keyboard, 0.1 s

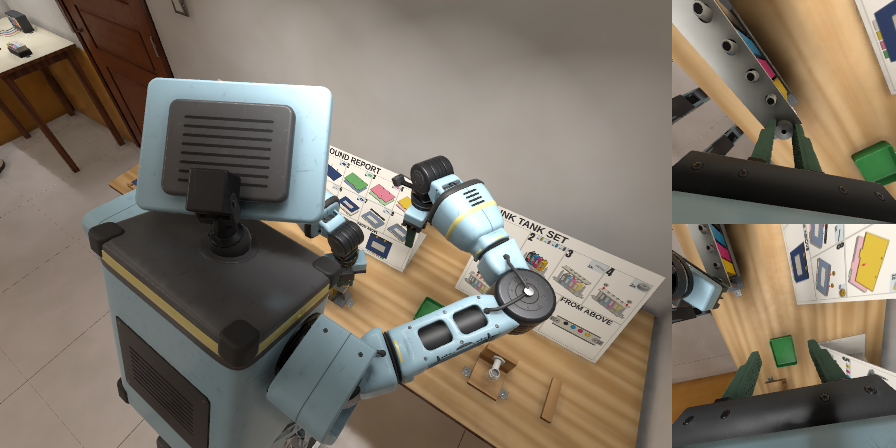R 206 746 578, 0 100 0, 57 0 82, 65. L 21 927 539, 0 100 -2, 99 0 11, 24. Base. Camera 1037, 0 77 63, 100 1 0

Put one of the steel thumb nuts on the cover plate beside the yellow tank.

L> e11 x16
